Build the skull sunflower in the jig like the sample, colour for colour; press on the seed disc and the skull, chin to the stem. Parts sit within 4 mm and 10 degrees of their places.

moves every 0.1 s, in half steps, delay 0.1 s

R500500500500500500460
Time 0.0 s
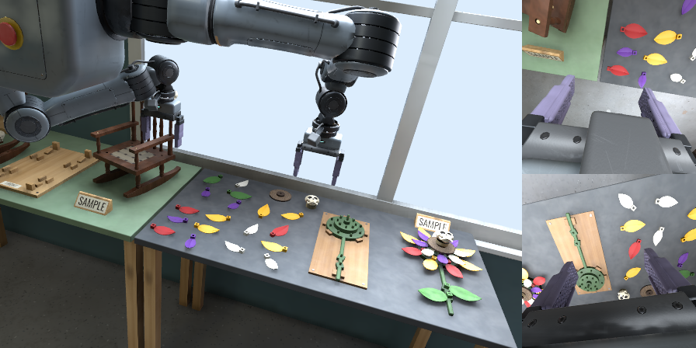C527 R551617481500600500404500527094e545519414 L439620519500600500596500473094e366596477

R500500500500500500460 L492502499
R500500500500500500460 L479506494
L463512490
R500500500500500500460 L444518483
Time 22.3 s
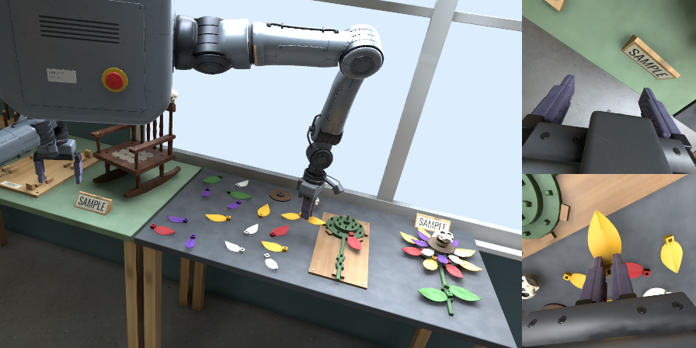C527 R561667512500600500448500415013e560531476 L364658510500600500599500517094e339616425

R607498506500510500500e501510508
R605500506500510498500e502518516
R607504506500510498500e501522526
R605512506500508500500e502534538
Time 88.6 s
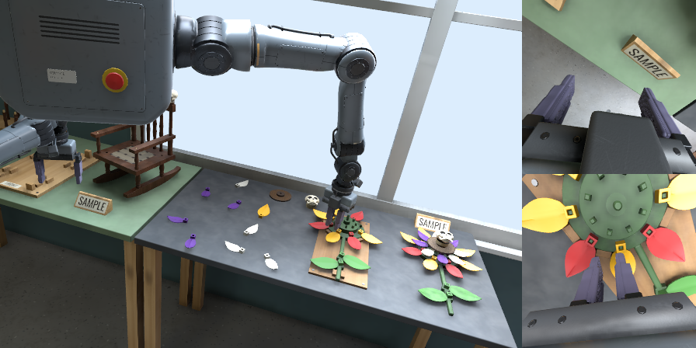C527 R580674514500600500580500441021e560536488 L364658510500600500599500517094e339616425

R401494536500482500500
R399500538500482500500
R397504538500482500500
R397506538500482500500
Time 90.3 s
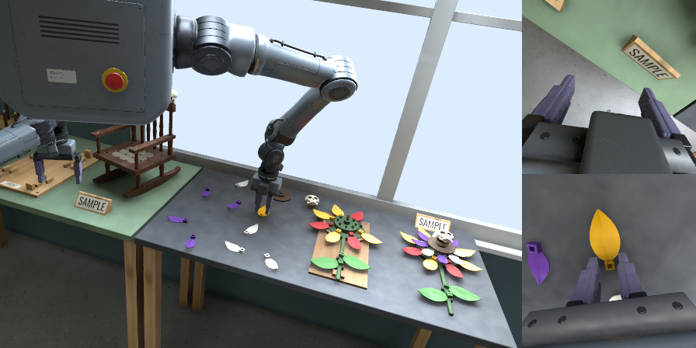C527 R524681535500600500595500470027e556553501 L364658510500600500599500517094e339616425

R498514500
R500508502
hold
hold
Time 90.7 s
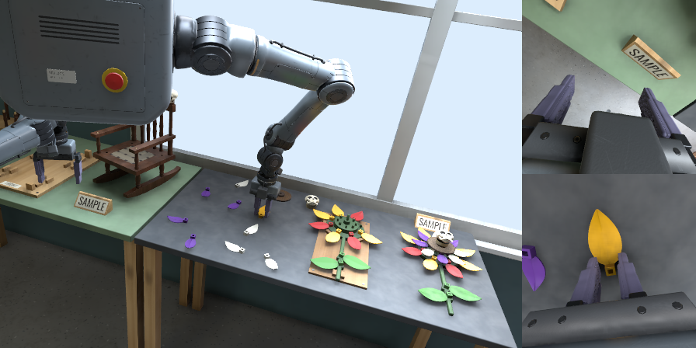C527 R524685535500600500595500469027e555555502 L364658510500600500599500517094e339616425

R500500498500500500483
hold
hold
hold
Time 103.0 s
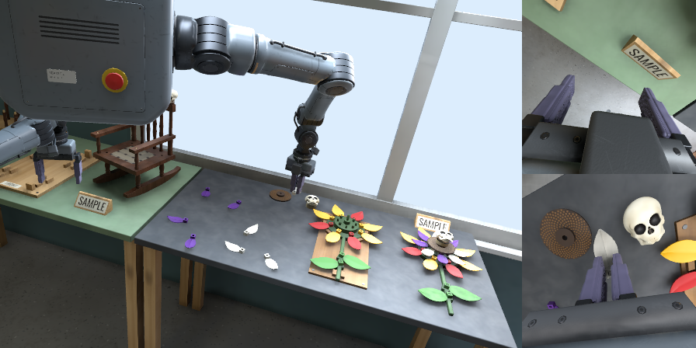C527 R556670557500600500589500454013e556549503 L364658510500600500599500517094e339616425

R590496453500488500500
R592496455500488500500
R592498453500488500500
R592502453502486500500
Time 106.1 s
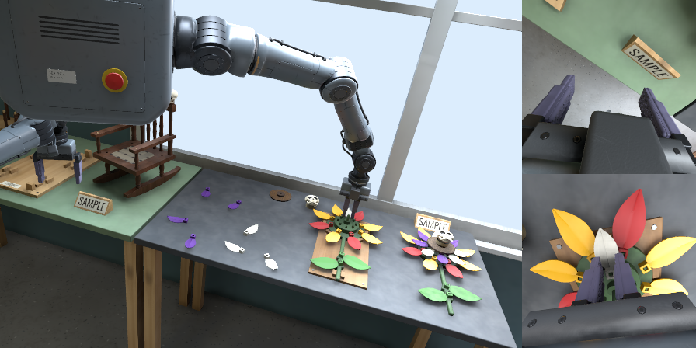C527 R600676534500600500596500471019e556553500 L364658510500600500599500517094e339616425

R481476492
R454480484
R427486475500498500508
R408492467500496500500
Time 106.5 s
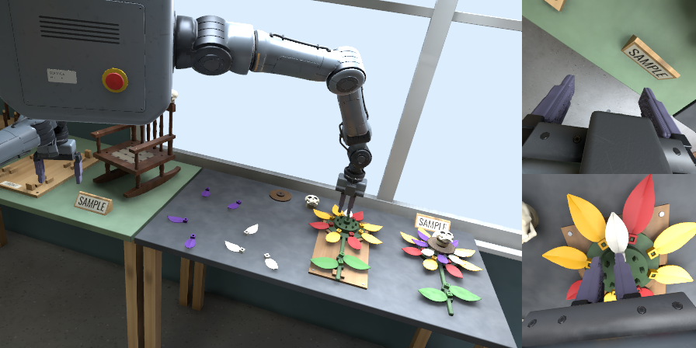C527 R593671532500600500596500471019e558546495 L364658510500600500599500517094e339616425

R400496466500496500500e508462463 Le500498500
R398498466500496502500
R398500466500494502500
R400502462498494500500
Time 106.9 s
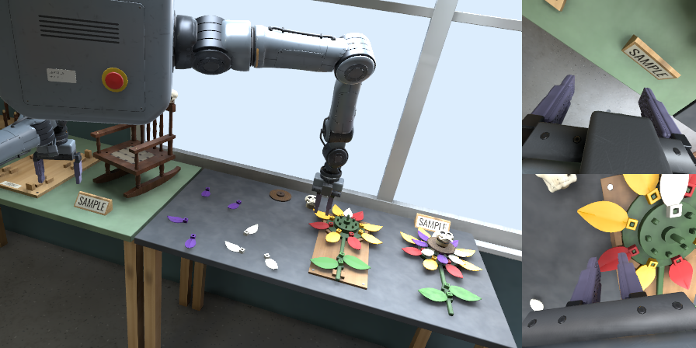C527 R571670524500600500597500474027e560536487 L364658510500600500599500517094e339616425

R398502466
R398502466500496502500
R400504464500494502500
R400504464
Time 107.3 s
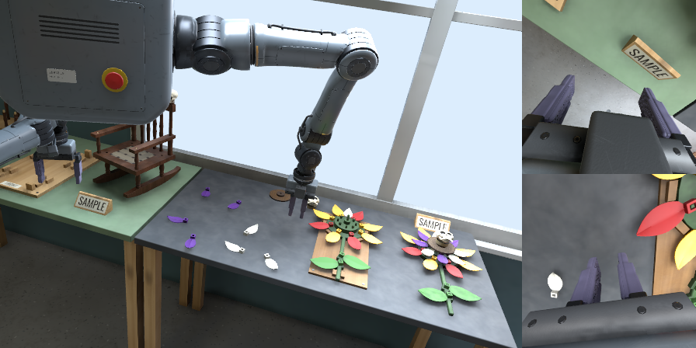C527 R548671517500600500597500478027e560533485 L364658510500600500599500517094e339616425

R398506464500496500500
R400506466500496500500
R400508466498496500500
R400508466500494500500
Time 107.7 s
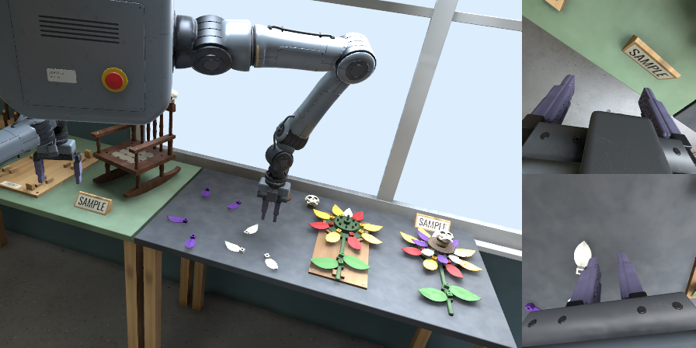C527 R526672508500600500598500481027e560536487 L364658510500600500599500517094e339616425

R400508466
R400508466500496502500
R400510466
R400510464500496500500e474574547
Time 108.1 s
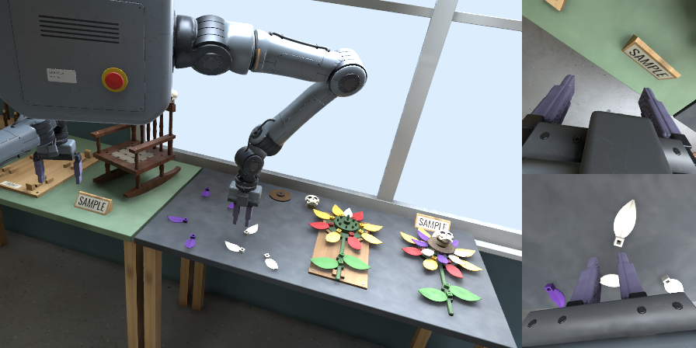C527 R503674501500600500599500484027e558547494 L364658510500600500599500517094e339616425

R400512464500494500500
R400514468500494500500
R408516467
R421516474500498500500
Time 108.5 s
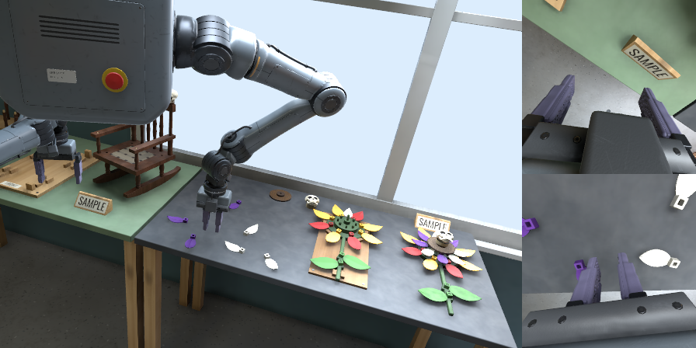C527 R481677493500600500599500488027e551564505 L364658510500600500599500517094e339616425

R444516479
R467516487
R483512494
hold
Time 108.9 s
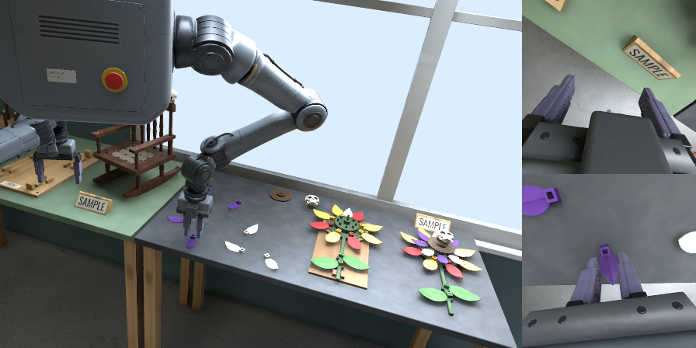C527 R470680489500600500599500488027e542578510 L364658510500600500599500517094e339616425

hold
hold
R500510502500498500500e495500509
R502520504
R500520504
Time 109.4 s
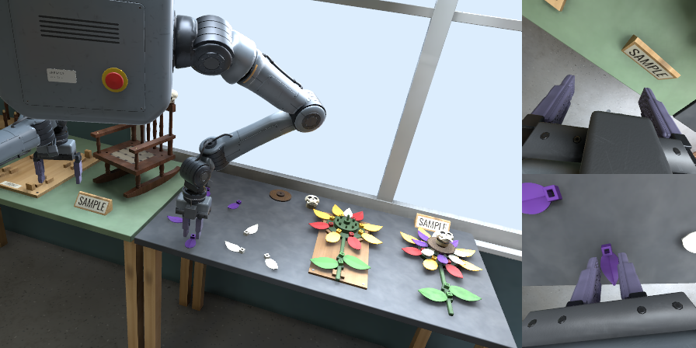C527 R470681489500600500599500489027e541580511 L364658510500600500599500517094e339616425

R500516500
hold
hold
R502500500
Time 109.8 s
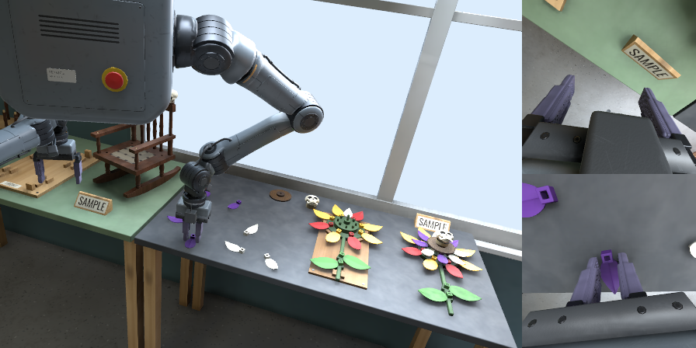C527 R470685490500600500599500489027e540581512 L364658510500600500599500517094e339616425

R502500500500500500483
R500500500
hold
hold
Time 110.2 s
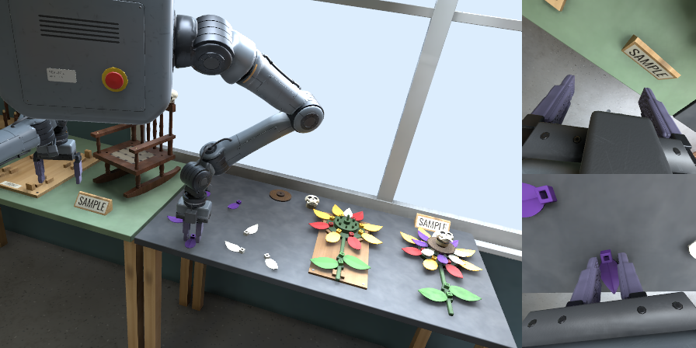C527 R470685490500600500599500489023e540580512 L364658510500600500599500517094e339616425

R500500500500500500495
hold
R504494500
R510486501
R529478505
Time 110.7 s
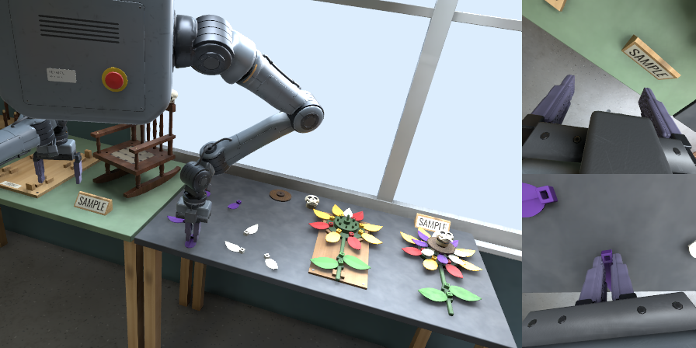C527 R470684490500600500599500489013e541580512 L364658510500600500599500517094e339616425

R553478511500502500500
R576478515500504500500
R592480519500504500500
R600480520500504500500
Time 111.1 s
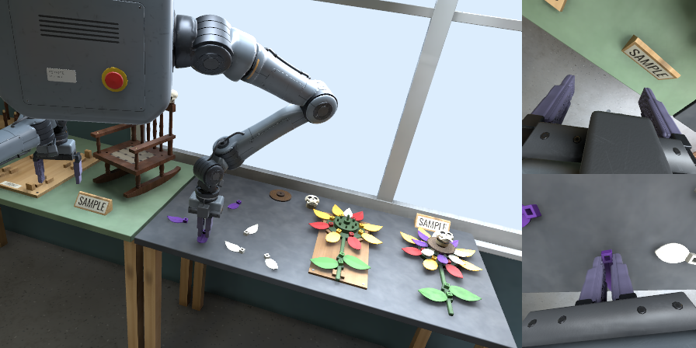C527 R481679492500600500599500488013e549569507 L364658510500600500599500517094e339616425

R602482520500504500500
R602486520500504500500
R602488520500504500500
R604488520500504500500
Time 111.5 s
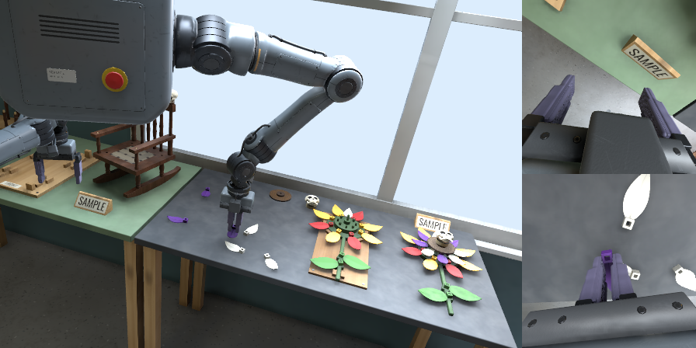C527 R504676496500600500599500485013e558549495 L364658510500600500599500517094e339616425

R604488520500506500500
R604488520500506500500
R602490520500504500500e503462468
R602492520500504500500e501470472
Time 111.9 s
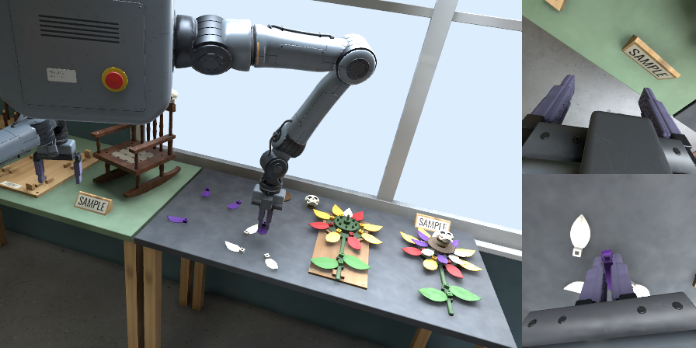C527 R527673501500600500598500481013e560536486 L364658510500600500599500517094e339616425

R602492520500504500500e500476480
R604492520500504500500e500484484
R604494520500504498500
R602494520500504498500
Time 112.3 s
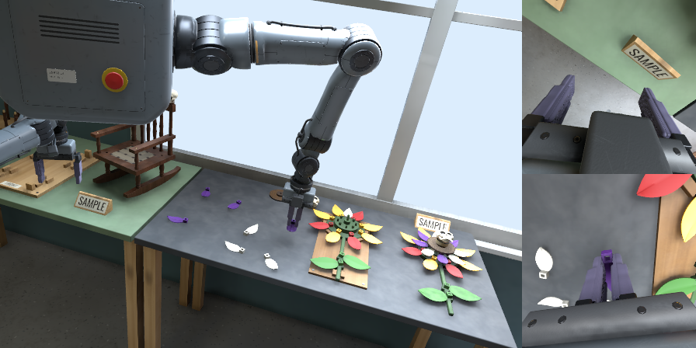C527 R550671505499600500597501478013e560530481 L364658510500600500599500517094e339616425

R602496520500506500500
R605498522
R604500520500504500500
R594502519500504500500
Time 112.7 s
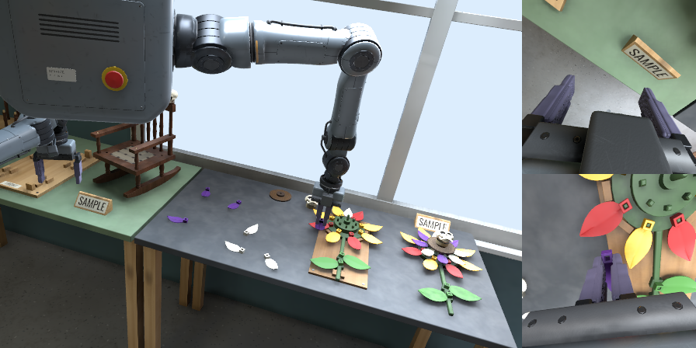C527 R573670509499600500597501474013e560531482 L364658510500600500599500517094e339615425

R580504516
R559508512500502498500
R537512506
R519510504
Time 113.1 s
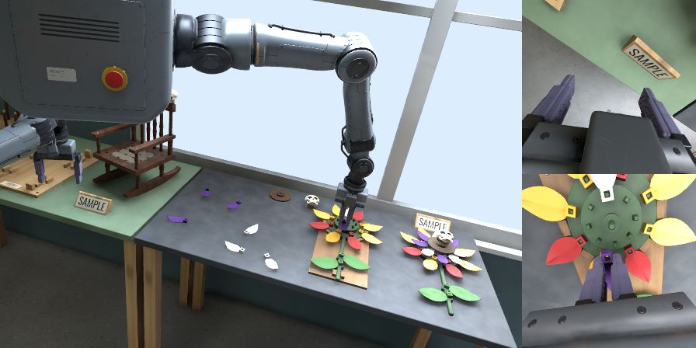C527 R591671513499600500596501472013e560536487 L364658510500600500599500517094e339615425

hold
hold
hold
hold
R500502500500498500500
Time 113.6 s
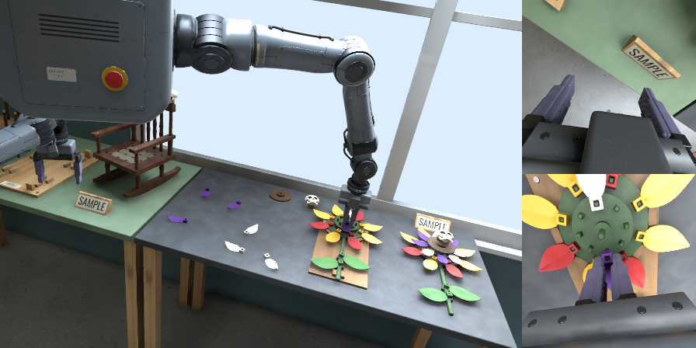C527 R594672513500600500596500472013e560538488 L364658510500600500599500517094e339615425

R500504500
R500506500500498500500
R500508500
R500510500
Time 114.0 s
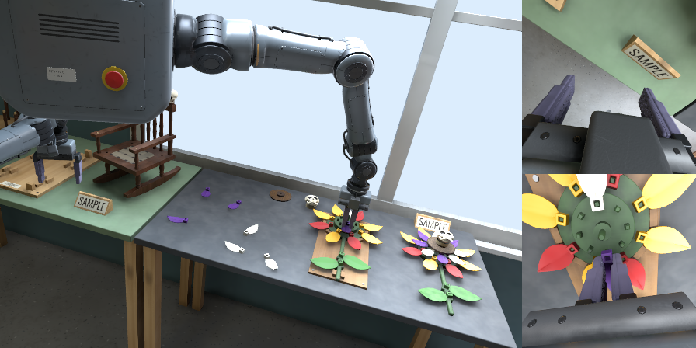C527 R594673513500600500596500473013e560539489 L364658510500600500599500517094e339615425

R500510500
R500510500
R500510500
hold
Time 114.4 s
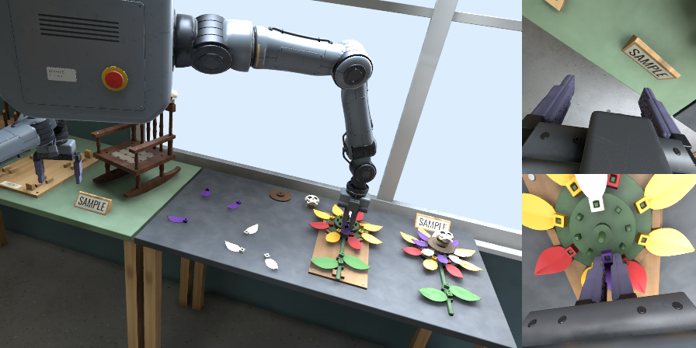C527 R594676513500600500596500473013e560541490 L364658510500600500599500517094e339615425

R500502500
hold
hold
R500502500500500500510
R500502500500500500506
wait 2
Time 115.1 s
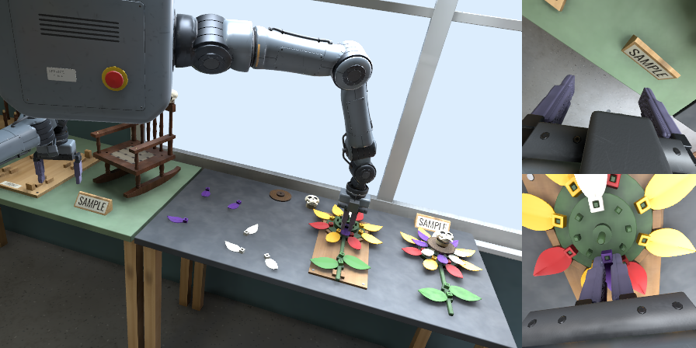C527 R594676513500600500596500473018e559541490 L364658510500600500599500517094e339615425

hold
hold
R500492500
R498480500
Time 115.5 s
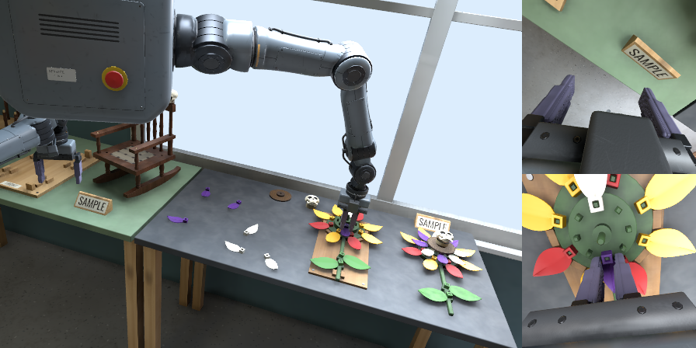C527 R594676513500600500596500473019e559541490 L364658510500600500599500517094e339615425

R484476500
R457478496500504500500
R431484495500508500508
R413492493500512500500e501472474
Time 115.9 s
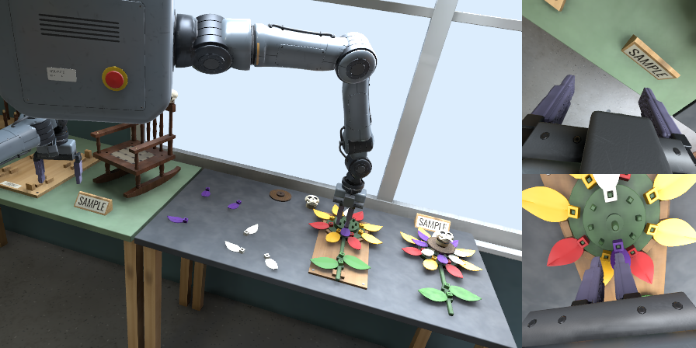C527 R587671513500600500596500471019e560536487 L364658510500600500599500517094e339615425

R405498493500514500500e501484474
R403500492500514502500e500490484
R405502491500512502500
R405506491500512500500
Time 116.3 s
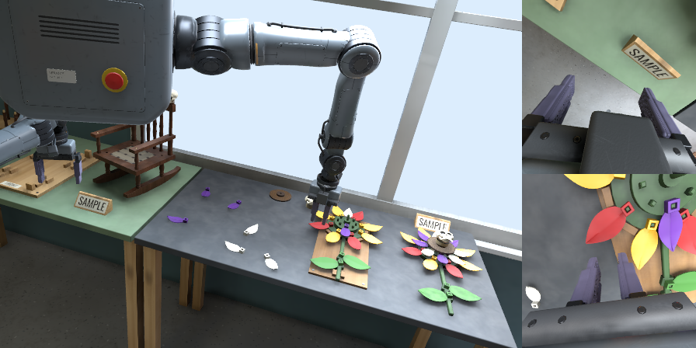C527 R566670511500600500592500462027e560532482 L364658510500600500599500517094e339616425

R403508494500512500500
R403510494500512500500
R405510493500514500500
R405512491500514502500
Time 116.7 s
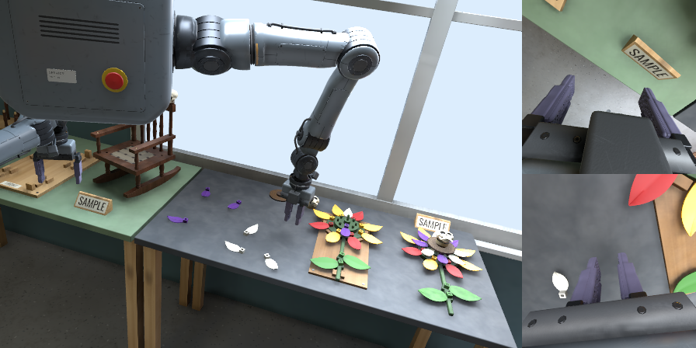C527 R545672510500600500588500453027e560533483 L364658510500600500599500517094e339616425

R405516491500512502500
R405518491500512500500
R413520495500512500500
R427520495500508500500
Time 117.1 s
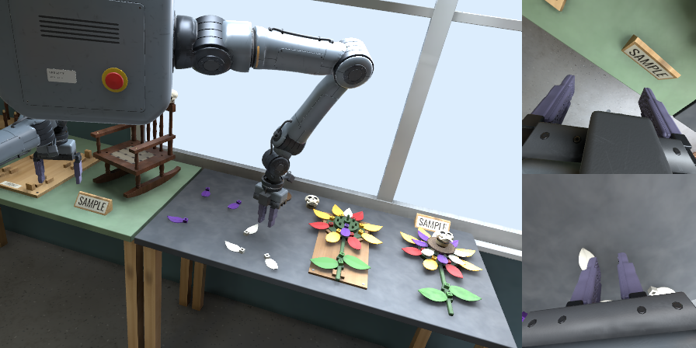C527 R524676508500600500583500445027e560540489 L364658510500600500599500517094e339616425

R449520495500504500500
R470518497
R486514499
hold
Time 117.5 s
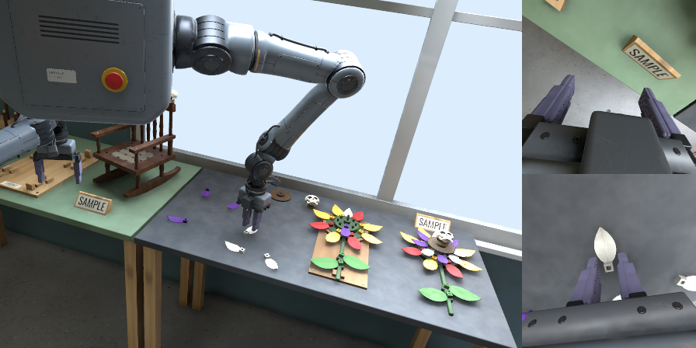C527 R514680507500600500581500442027e558548495 L364658510500600500599500517094e339616425

hold
hold
R500510500500502500500
R498520500
R498520500
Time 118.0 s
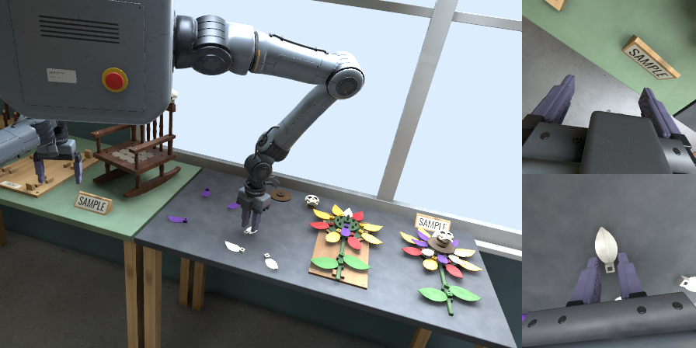C527 R513681507500600501581500442027e558549496 L364658510500600500599500517094e339616425

R500514500
R502508500
hold
hold
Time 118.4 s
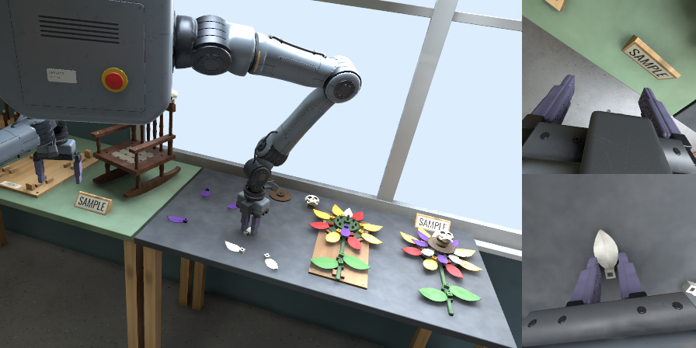C527 R513685507500600500581500441027e557552497 L364658510500600500599500517094e339616425

R498500500500500500483
hold
hold
hold
hold
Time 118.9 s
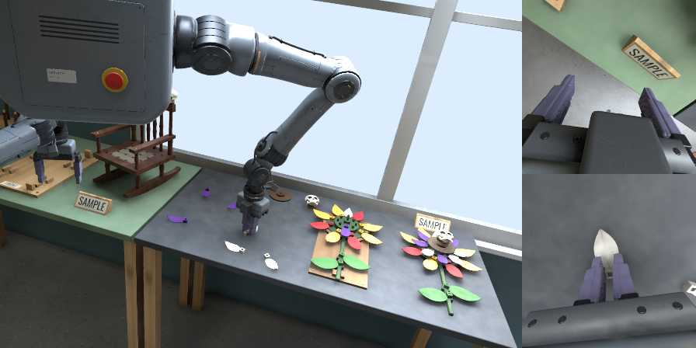C527 R513685507500600500581500441013e557552497 L364658510500600500599500517094e339616425

R500500500500500500496
R502498500
R506488501500500500496
R514476503500502500504
R535468505500510500500
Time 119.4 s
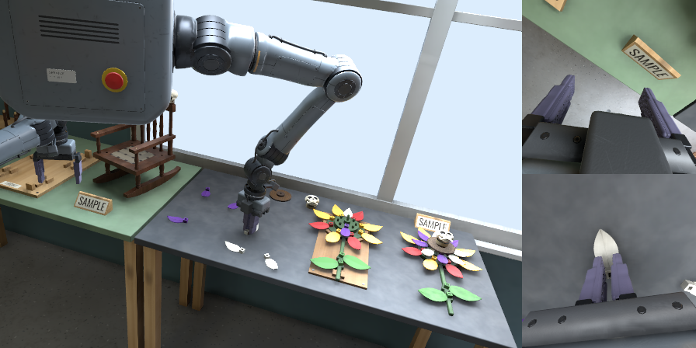C527 R514683507500600500581500441013e557551497 L364658510500600500599500517094e339616425

R557464508498520500500
R575462511498528500500
R586460514500534500500
R592462513500536500500e507450451
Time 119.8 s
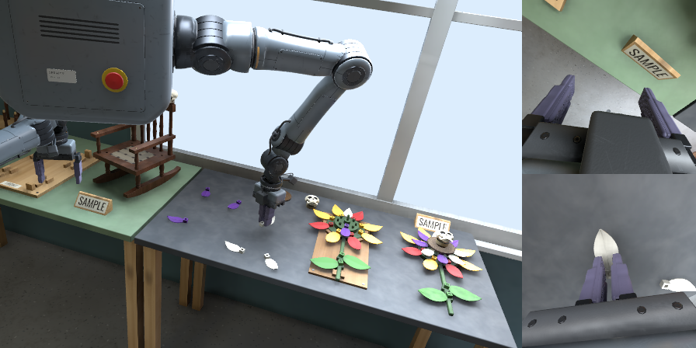C527 R528675509500600500570500428013e560541490 L364658510500600500599500517094e339616425

R592468513500536500500
R590470511500536500500
R590472513500536500500
R590474513500536500500
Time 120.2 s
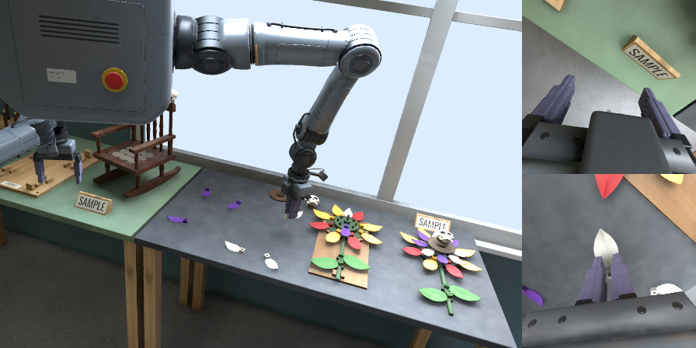C527 R548667512500600500547500412013e560531481 L364658510500600500599500517094e339616425

R590476513500536500500
R592480513500536498500
R590484513500536498500
R590486515500536500500
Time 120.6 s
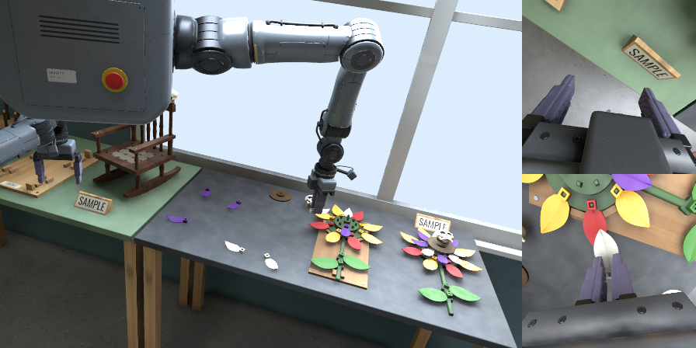C527 R568662515500600500520500402013e560528478 L364658510500600500599500517094e339616425

R590488515500536500500e502516502
R590494513500536498500
R590502513500534498500
R590514513500534500500
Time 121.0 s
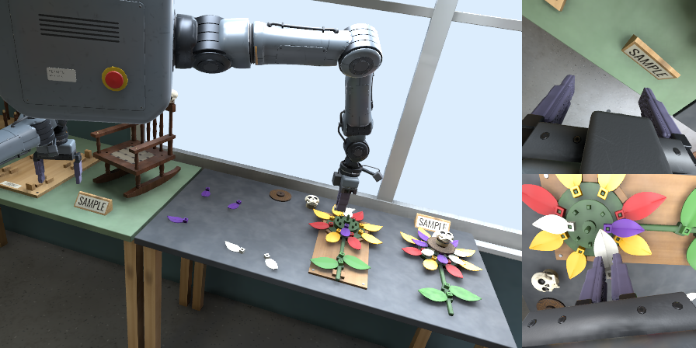C527 R588660518500600500492500400013e560531479 L364658510500600500599500517094e339615425

R588524513500534500500
R569538509500522498500
R547546505502510498500
R524542504
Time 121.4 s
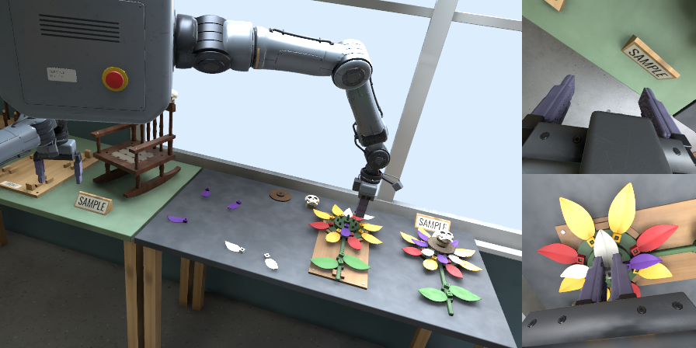C527 R605667521499600500472500404013e560541490 L364658510500600500599500517094e339615425

R508530501
R502514500
hold
hold
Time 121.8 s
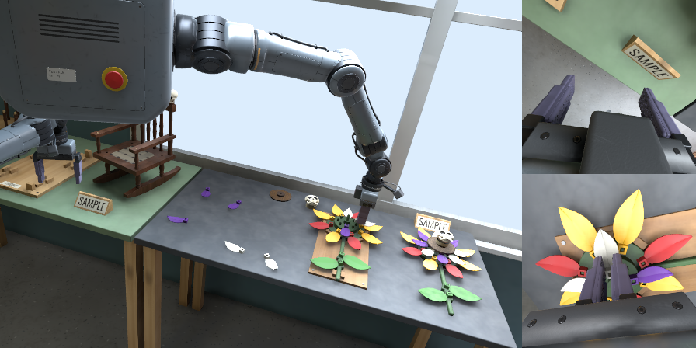C527 R607672521500600501472501404013e558547495 L364658510500600500599500517094e339615425

R500500500
hold
R500504500
R500506498
R498506498
R500506500
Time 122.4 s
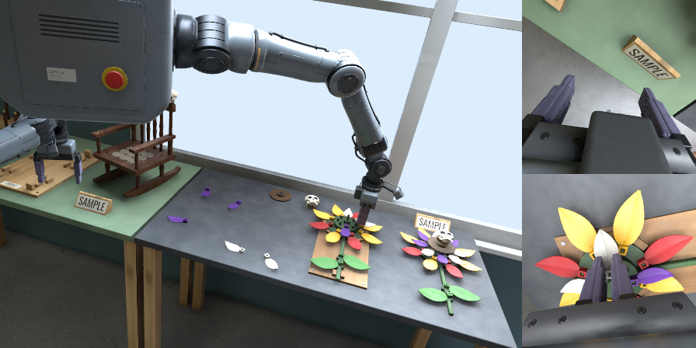C527 R607673521500600501472501404013e558547495 L364658510500600500599500517094e339615425

R500508500
R500510500
R500510500
R500510500
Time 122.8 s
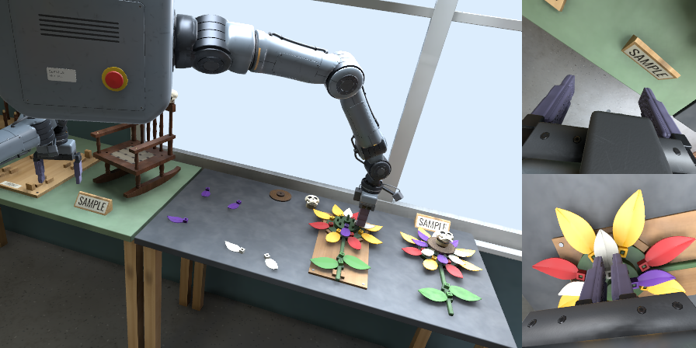C527 R607675521500600501472501404013e558549496 L364658510500600500599500517094e339615425

R500506500
hold
hold
R500502500500500500510
R500502500500500500506
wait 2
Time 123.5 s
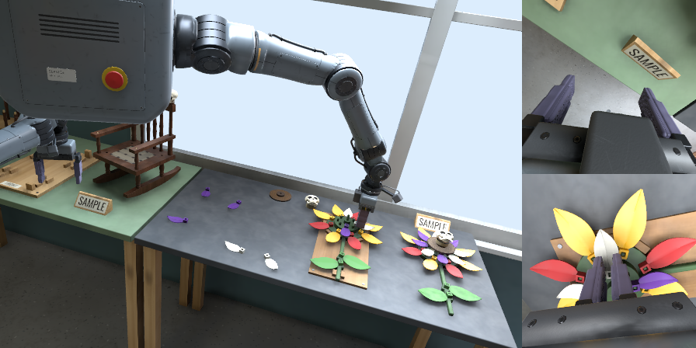C527 R607676521500600501472501404013e557550497 L364658510500600500599500517094e339615425

hold
hold
R500492500
R500480500
